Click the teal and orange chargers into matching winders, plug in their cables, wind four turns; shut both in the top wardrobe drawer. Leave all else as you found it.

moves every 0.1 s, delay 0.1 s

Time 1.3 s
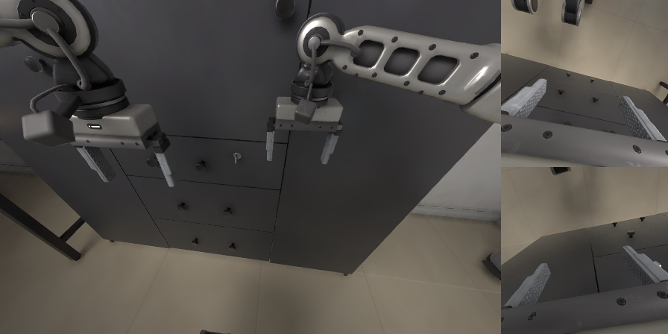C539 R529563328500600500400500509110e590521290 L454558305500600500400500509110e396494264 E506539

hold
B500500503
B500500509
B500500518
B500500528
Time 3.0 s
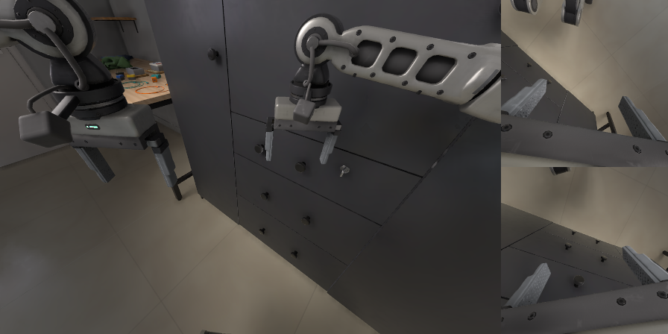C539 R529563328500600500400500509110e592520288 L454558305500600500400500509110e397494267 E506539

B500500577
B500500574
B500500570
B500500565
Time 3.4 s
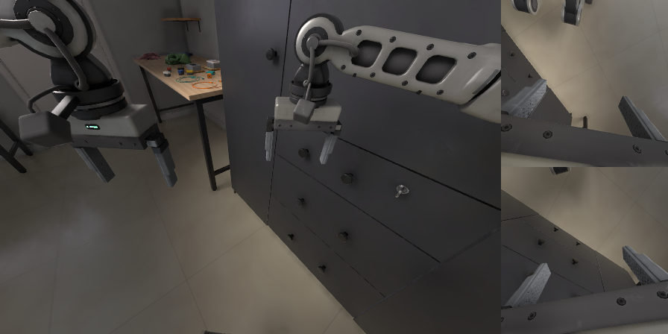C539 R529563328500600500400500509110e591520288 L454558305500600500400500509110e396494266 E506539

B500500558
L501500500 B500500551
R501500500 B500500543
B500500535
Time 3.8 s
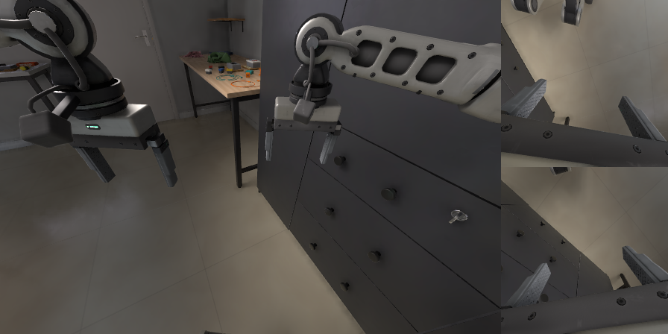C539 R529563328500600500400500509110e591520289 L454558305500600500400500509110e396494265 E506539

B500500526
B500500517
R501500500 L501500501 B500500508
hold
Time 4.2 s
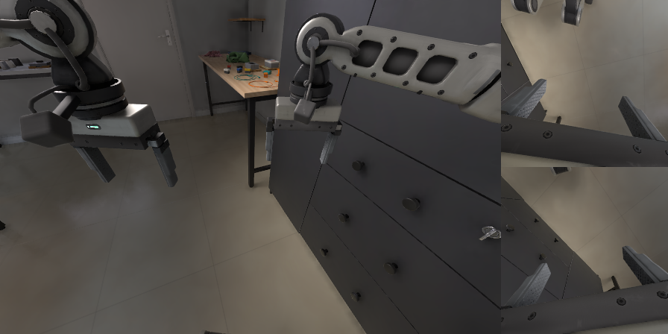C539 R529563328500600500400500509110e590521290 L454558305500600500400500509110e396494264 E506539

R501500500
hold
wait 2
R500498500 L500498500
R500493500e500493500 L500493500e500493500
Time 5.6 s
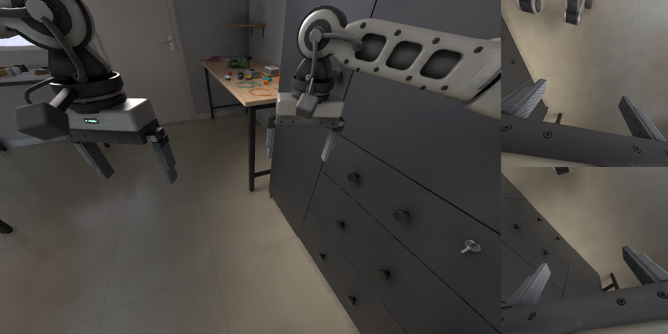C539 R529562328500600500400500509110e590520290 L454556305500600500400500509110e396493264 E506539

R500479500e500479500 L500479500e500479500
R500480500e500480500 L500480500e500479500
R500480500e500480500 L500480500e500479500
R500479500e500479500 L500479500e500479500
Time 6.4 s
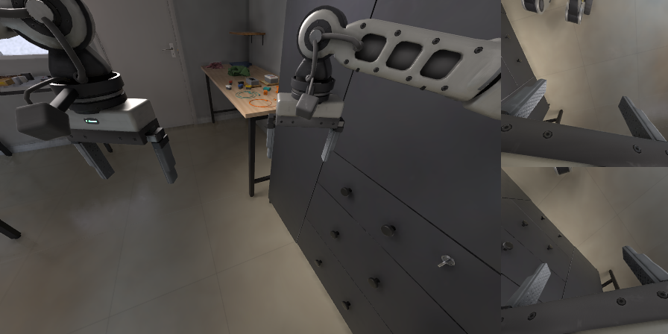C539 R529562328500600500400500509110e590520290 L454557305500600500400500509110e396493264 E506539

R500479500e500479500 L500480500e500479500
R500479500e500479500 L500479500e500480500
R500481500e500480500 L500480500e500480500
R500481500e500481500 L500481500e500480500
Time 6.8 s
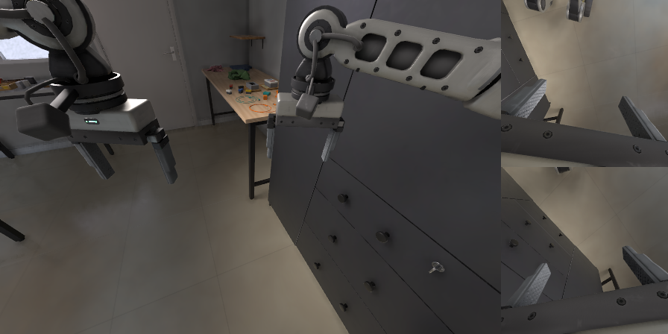C539 R529562328500600500400500509110e590520290 L454557305500600500400500509110e396493264 E506539

R500484500e500482500 L500484500e500481501
R500489500e501485500 L500489500e499484502
R500495500 L500495500e499491501
hold
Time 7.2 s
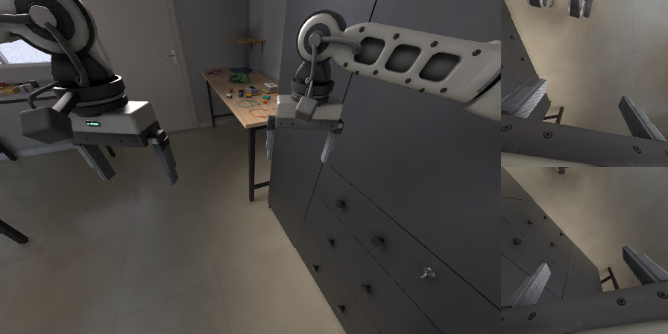C539 R529563328500600500400500509110e590520290 L454558305500600500400500509110e396494264 E506539

hold
hold
hold
R500499500 L500499500
L499499501
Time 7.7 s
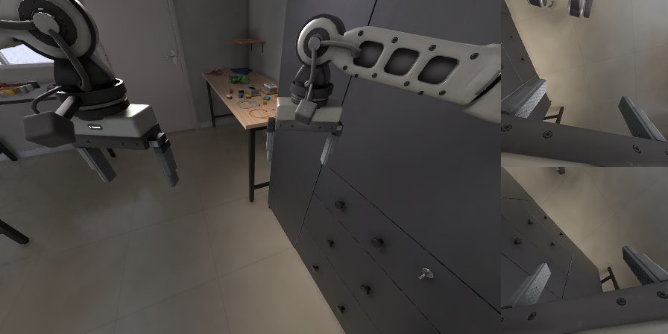C539 R529564328500600500400500509110e590521290 L454559305500600500400500509110e396494264 E506539

L497500501501497500500
L493501503502493500500
L489501505502489500500
L485502507503485499500
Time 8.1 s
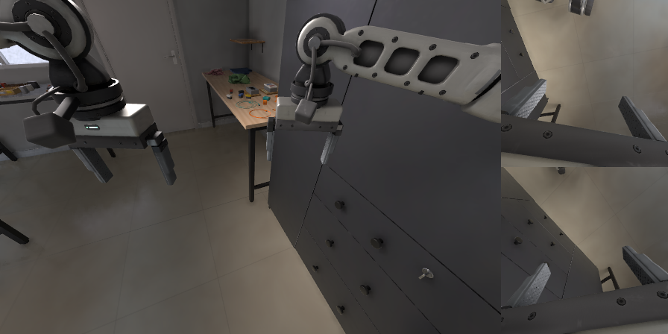C539 R529563328500600500400500509110e590520290 L452559306500600502400500502110e395494263 E506539

L481503507504481499500
L478504508505477499500
L475506508505473498500
L473508508505470497500
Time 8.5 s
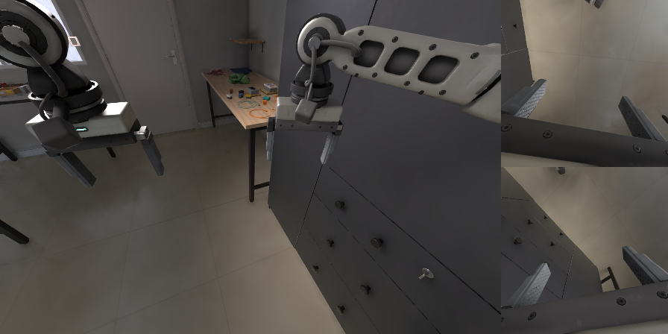C539 R529563328500600500400500509110e590520290 L444560309500600508404503471110e390498258 E506539

L472510508505468496500
L473513507506466495500
L475516506505465494500
L478518506505464493500
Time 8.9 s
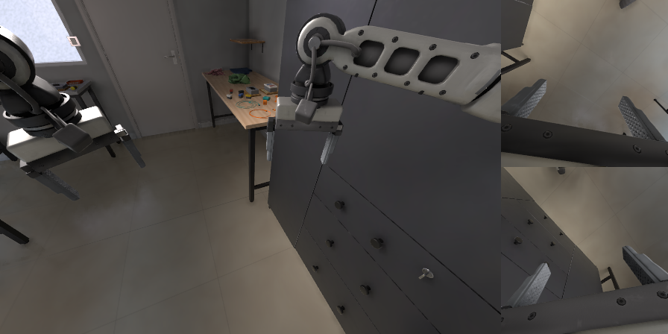C539 R529563328500600500400500509110e590520290 L432565312502599517430513430110e383507251 E506539

L481520506504463492500e488529488
L486523505504463490500e490530489
L492525505504464489500e491536492
L499525506503465488500
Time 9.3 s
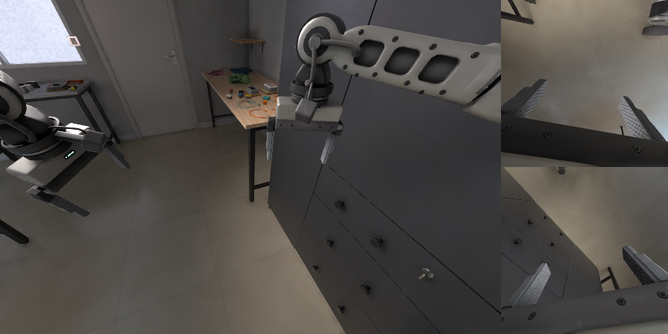C539 R529563328500600500400500509110e590521290 L424575315504597524479524405110e377521246 E506539

L505525507503467487500e496537501
L511524508502469487500
L517522509502471486500e502539507
L521521508501473486500e503530507
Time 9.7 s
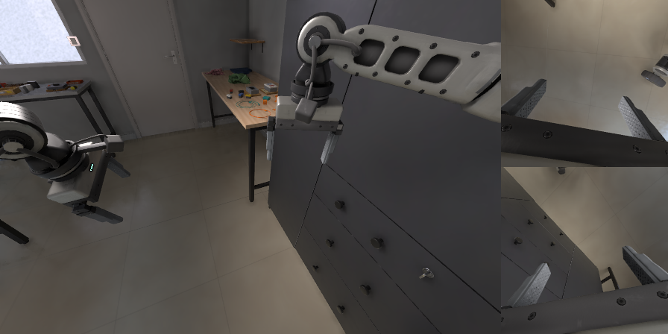C539 R529563328500600500400500509110e590520290 L428585318510595531531527409110e375538246 E506539

L526518508501476487500e506529512
L530515509502478487500e508530514
L530511509501480487500e509526514
L530508507501483487500e511524514
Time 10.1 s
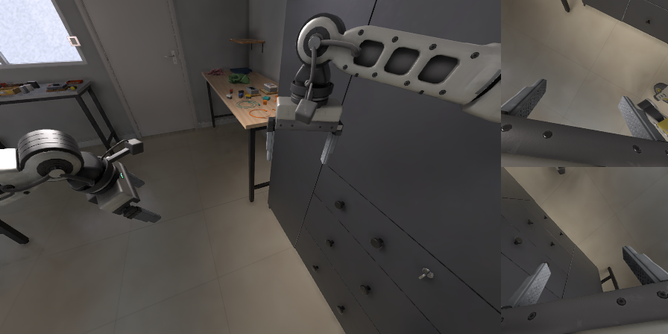C539 R529563328500600500400500509110e590520290 L439593322516591538565519426110e378552251 E506539

L530506506501486488500e510520513
L529504505501488490500e510514515
L525502505501489491500e510511514
L522501504500492492500e508511511
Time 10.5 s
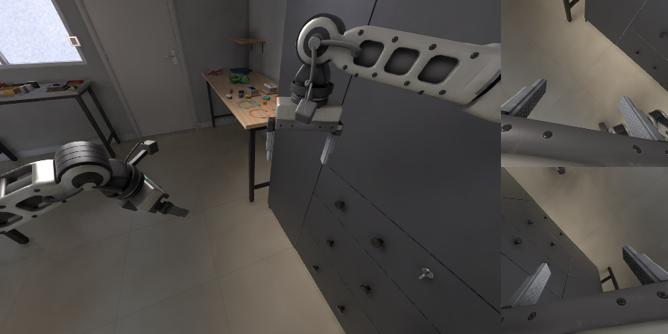C539 R529563328500600500400500509110e590520290 L452595325523587543581508442110e382561257 E506539

L518500502500494493500e507509508
L513500502500495495500e505506506
L508499501e503503504
L503500500500499499500
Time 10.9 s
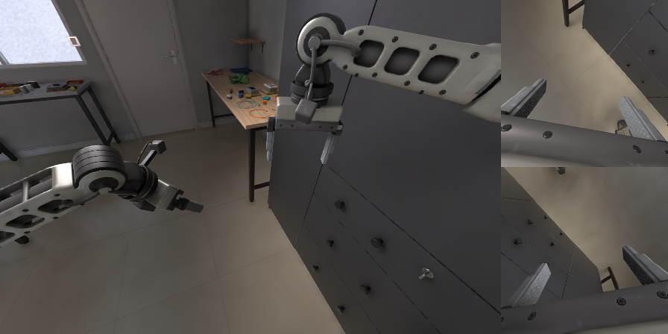C539 R529563328500600500400500509110e590520290 L459595326526585545586500450110e386565261 E506539

L501500500
hold
hold
R501501501500501500460
R505508503501503498460
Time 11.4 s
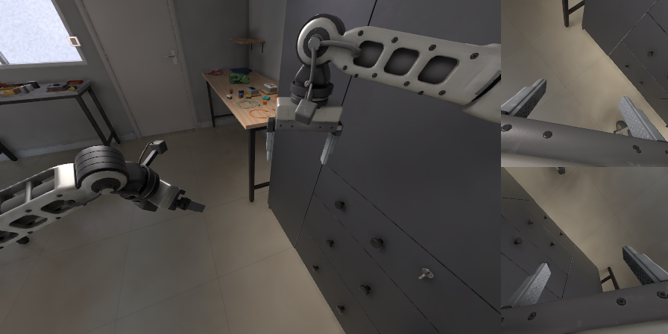C539 R529564328500600500400500509110e590521290 L459595326527585546587500450110e386565262 E506539

R512517506502506496460
R519527510503511494488
R525535513505515492500
R528540514506516491500
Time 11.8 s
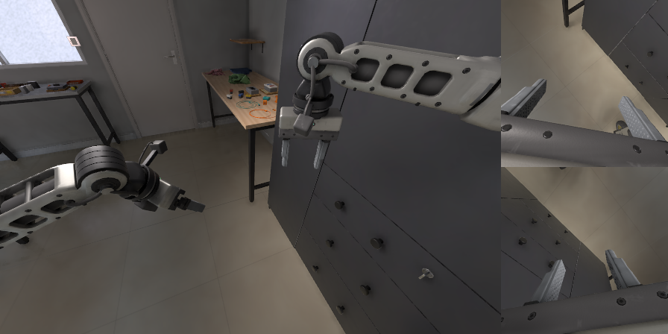C539 R534570330506600502402505519062e591523290 L459595326527585546587500450110e386565262 E506539

R528541515506516492500
R528541515507516492500
R529540515507516492500
R529540515508516492500
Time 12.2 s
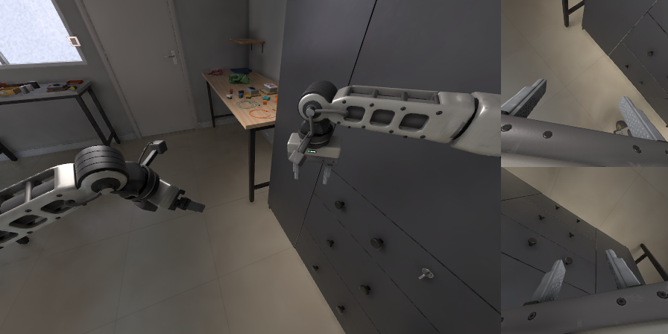C539 R546588337520598508411514543062e594529290 L459595326527585546587500450110e386565262 E506539

R528540515509515492500
R528540515509515492500
R528540515510515492500
R528540515510515493500
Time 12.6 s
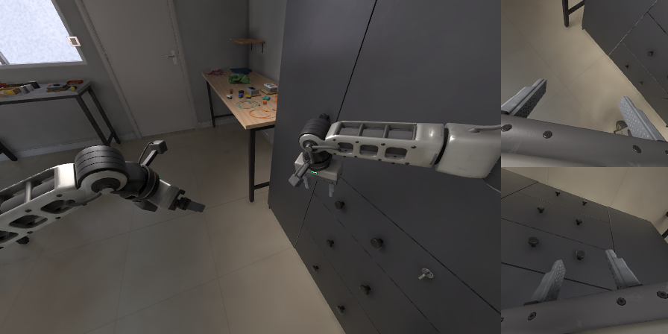C539 R559606343534593514425517564062e593537290 L459595326527585546587500450110e386565262 E506539

R528540515511514493500
R528540515512514493500
R528539515512514494500
R527539515512514494500
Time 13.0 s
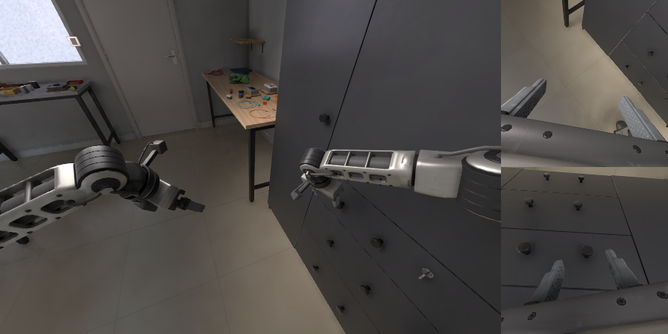C539 R570621349546587519441514580062e590547291 L459595326527585546587500450110e386565262 E506539

R526537514512513494500
R524530512510509496500
R521522510506505497500
R519516509503503498500
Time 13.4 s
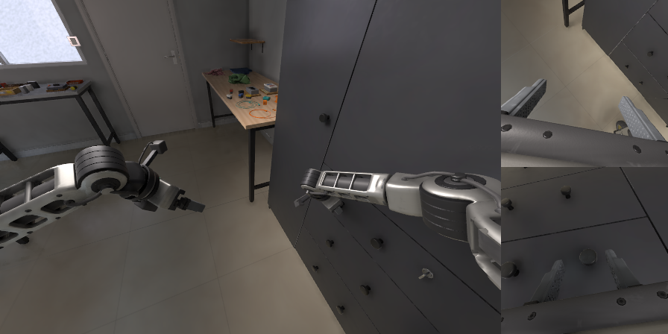C539 R583639356558578523460502592062e584558291 L459595326527585546587500450110e386565262 E506539

R518512508
R518509507
R515507506
R509505504
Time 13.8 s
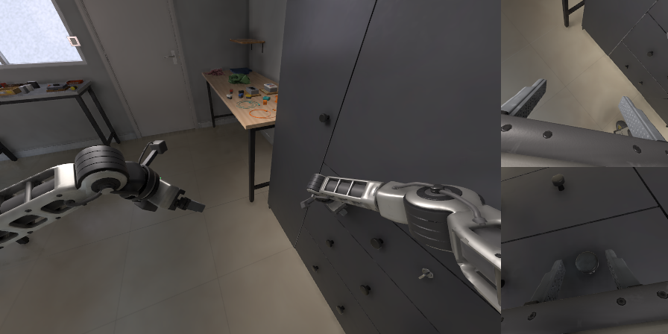C539 R591645360560576523463501593062e580563290 L459595326527585546587500450110e386565262 E506539

hold
hold
R499499500501500500460
R500499500501500500460
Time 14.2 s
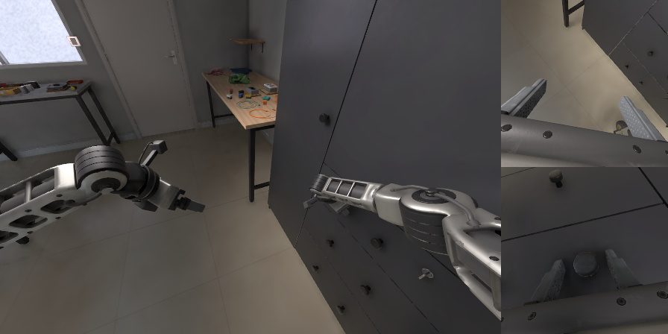C539 R593646361560577524463501593062e579565290 L459595326527585546587500450110e386565262 E506539

R500500500500500500460
R501500497499501500490 L500500499501500500500
R501500498499501500490
R501500498499501500490 L500500500
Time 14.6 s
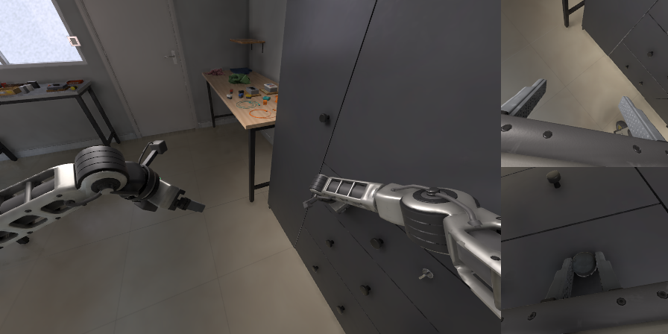C539 R593646361559577525462499593033e579564290 L459595326527585546587500450110e386565262 E506539

hold
hold
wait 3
R496501495
R491501492
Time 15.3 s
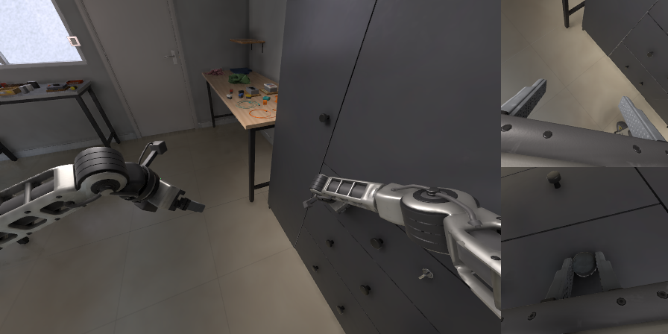C539 R593646361559577525462499593033e579564290 L459596326527585546587500450110e386565262 E506539

R484501489
R478501487
R471501484
R467501482
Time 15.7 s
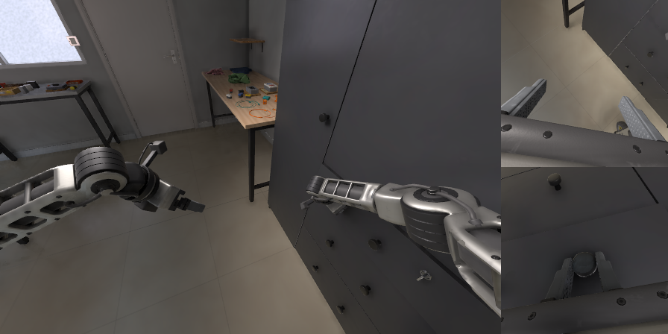C539 R589646359561575525463499593033e579564290 L459596326527585546587500450110e386565261 E506539

R463501480
R459501479
R455501478
R454501477
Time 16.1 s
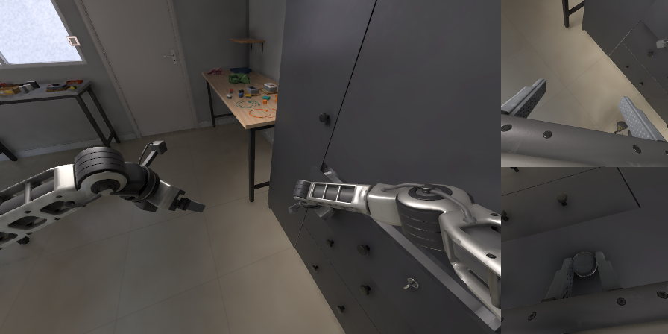C539 R577646354561575525463499593033e577563291 L459596326527585546587500450110e386565261 E506539

R454501477
R454501477
R454501477
R454501477
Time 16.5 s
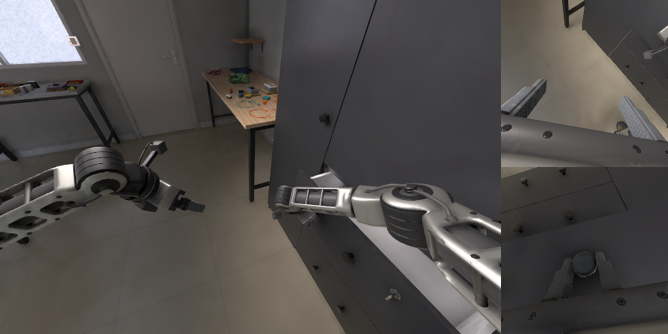C539 R561646348561575525463498593033e571564292 L459596326527585546587500450110e386565261 E506539

R454501477
R454501477
R456501478
R461501480
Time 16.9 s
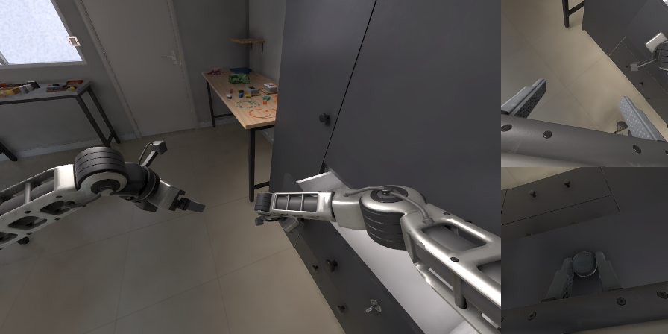C539 R546646342561575525463498593033e563566292 L459596326527585546587500450110e386565261 E506539

R468501483
R475501485
R482501488
hold
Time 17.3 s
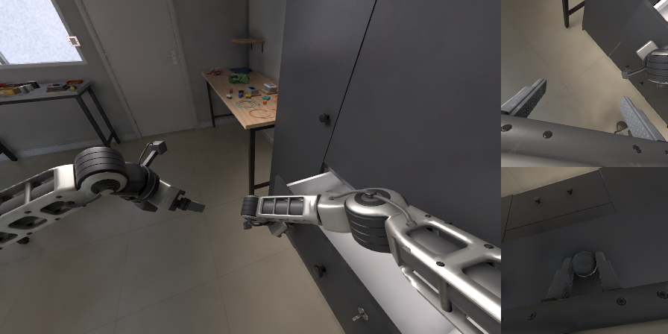C539 R538646339561575525464498593033e556567292 L459596326527585546587500450110e386565261 E506539

hold
R495501494497499502524
R498500496
R495496496
R491489497
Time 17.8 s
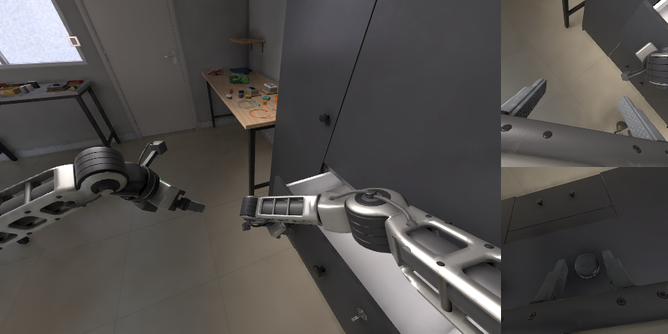C539 R537646338560577524463500593057e557567292 L459595326527585546587500450110e386565262 E506539

R484477495
R484464494
R490454496
R496450498500501500500
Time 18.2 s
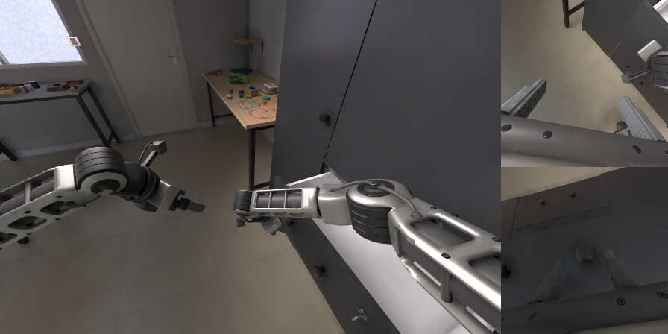C539 R532636336559577524463500593057e557562294 L459596326527585546587500450110e386565262 E506539

R495454495499502504500
R490464489498504509500
R481485480497507517500
R473503473496510524500
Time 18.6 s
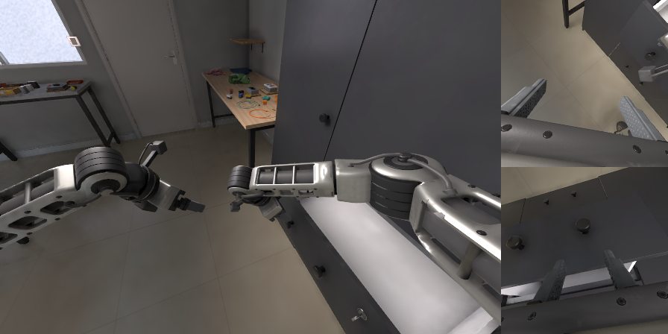C539 R529617333555581521465499594057e563551297 L459596326527585546587500450110e386565262 E506539

R473508472497513526500
R477503477498515526500
R484498482498517525500
R491493487499518524500
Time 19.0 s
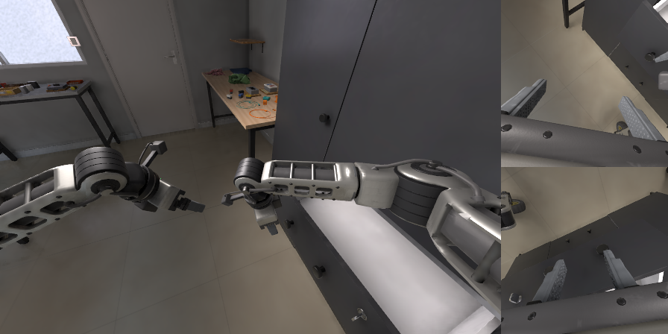C539 R518618322524597511484493599057e573555295 L459595326527585546587500450110e386565262 E506539

R499490492500520523500
R507487496500522521500
R515486499501523519500e541510477
R522485502502524518500
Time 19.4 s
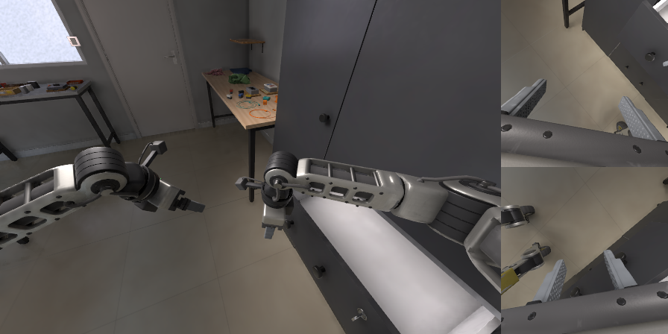C539 R517614318492599508517494598057e589560289 L459595326527585546586500450110e386565262 E506539

R530485503503526516500
R536485503504527513500
R542486502504527511500
R547485500505527510500
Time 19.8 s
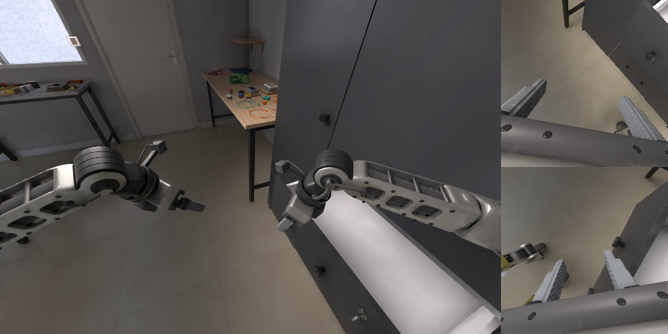C539 R529607319474595519554498584057e607561275 L459595326527585546586500450110e386565262 E506539

R550485498506526508500
R551485496506525506500
R499499500500500500500
hold
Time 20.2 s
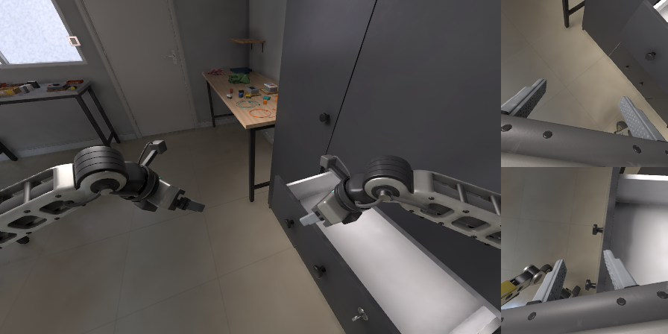C539 R543603319471590532575501566057e619559262 L459595326527585546587500450110e386565262 E506539

L499501500
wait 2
R499500500
hold
Re498507499
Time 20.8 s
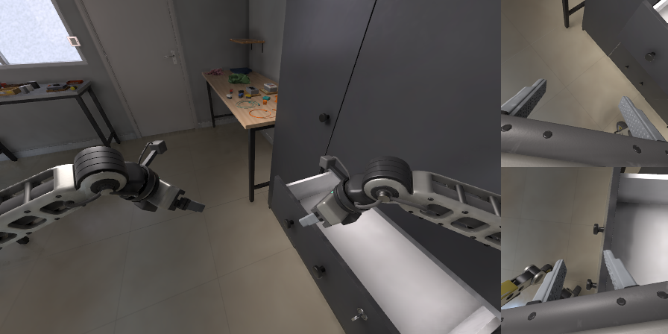C539 R543603318471590531575502566057e619559262 L459595326527585546587500450110e386565262 E506539

hold
hold
hold
hold
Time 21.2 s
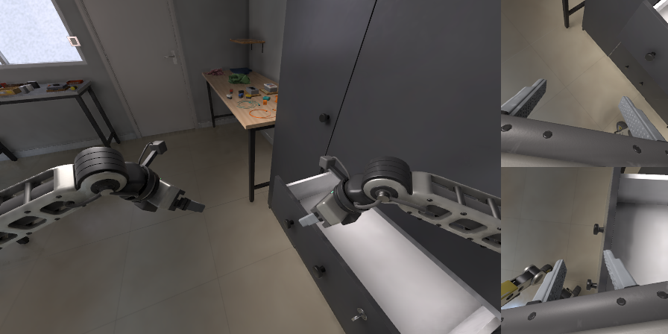C539 R543603318471590532575502566057e619561262 L459595326527585546587500450110e386565262 E506539

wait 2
Re498508498
Re494519496
Re491526494
Re488528494
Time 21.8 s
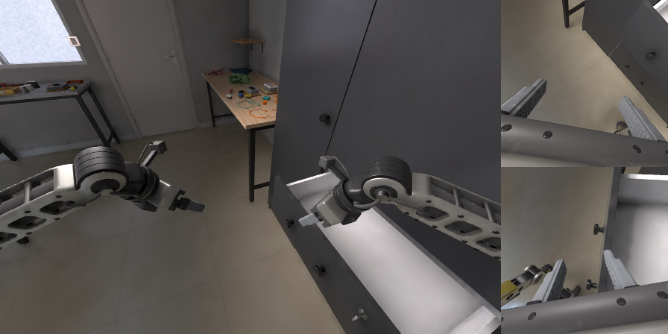C539 R543603318471590531575502566057e618565261 L459595326527585546587500450110e386565262 E506539

Re486528494
Re484528494
Re481528494
Re479528494
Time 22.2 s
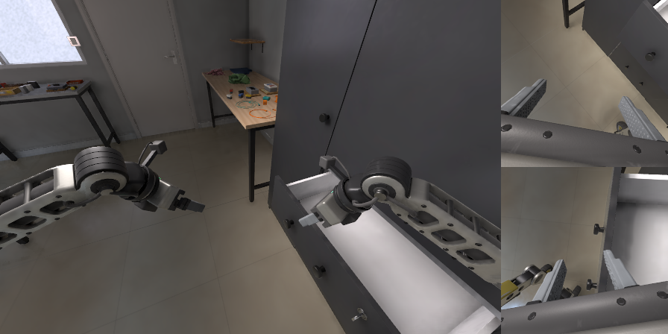C539 R543603318471590531575502566057e612577258 L459595326527585546587500450110e386565262 E506539

Re477528494
Re482520496
hold
hold
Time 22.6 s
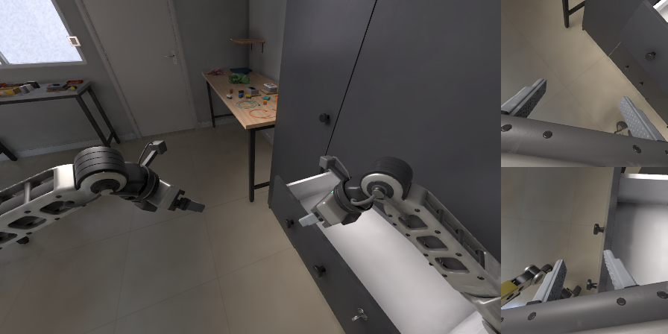C539 R543603318471590531575502566057e603588256 L459595326527585546587500450110e386565262 E506539

hold
B503500503
B508500510
B515500518
B522501526
